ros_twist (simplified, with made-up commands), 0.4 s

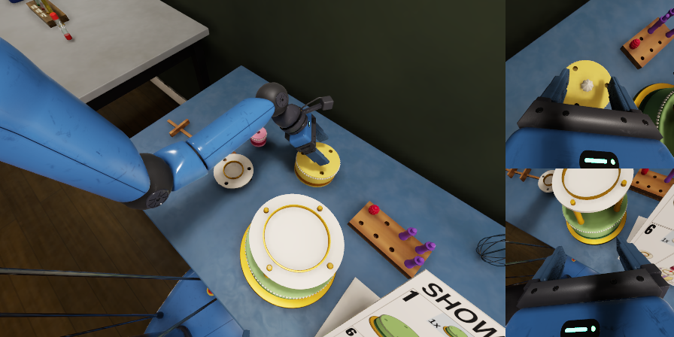R 227 -90 190, 42 57 -71, 81 -59 0, 94. L 573 226 114, 54 -40 -74, -59 -81 0, 72. Base. Camera 224 -34 669, 23 46 -86, 88 -48 -2

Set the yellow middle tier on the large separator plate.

right_twist: {linear: {x: 0.000, y: 0.000, z: 0.000}, angular: {x: 0.00, y: 0.00, z: 0.00}}
right_gripper: {position: 0.094}
left_twist: {linear: {x: -0.001, y: 0.001, z: -0.057}, angular: {x: 0.02, y: 0.00, z: 0.00}}
left_gripper: {position: 0.009}
cmd_vel: {linear: {x: 0.000, y: 0.000}, angular: {z: 0.000}}
